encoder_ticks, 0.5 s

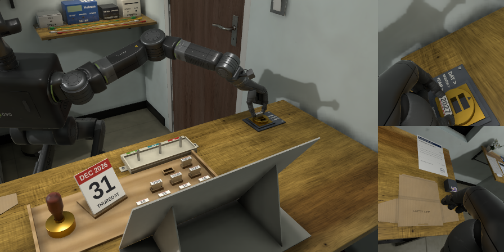R joints 157 13 -81 84 -78 103 -106, 435 20 1144, 0 0 -100, 100 0 0, 96, tips 15 -12 123, 21 106 124, 4 106 125, -13 107 122, -28 104 102. L joints 76 130 -81 70 81 -55 78, 63 884 859, 23 15 -96, 51 -86 -2, 16, tips 15 -24 124, 15 -65 125, 6 -45 62, -10 -43 56, -22 -42 51. Torso joints 110. Base. Camera 1170 647 1475, -85 -2 -52, -2 100 0
3837,2190,1126,3002,1165,3220,840,96,15,-12,123,21,106,124,4,106,125,-13,107,122,-28,104,102,2917,3532,1131,2849,2972,1424,2933,16,15,-24,124,15,-65,125,6,-45,62,-10,-43,56,-22,-42,51,110,0,0,2048

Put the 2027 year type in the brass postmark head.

3837,2191,1126,3002,1165,3220,840,96,15,-12,123,21,106,124,4,106,125,-13,107,122,-28,104,102,2910,3536,1147,2849,2978,1412,2926,19,15,-23,124,15,-66,125,6,-45,63,-10,-43,56,-22,-42,51,110,0,0,2048
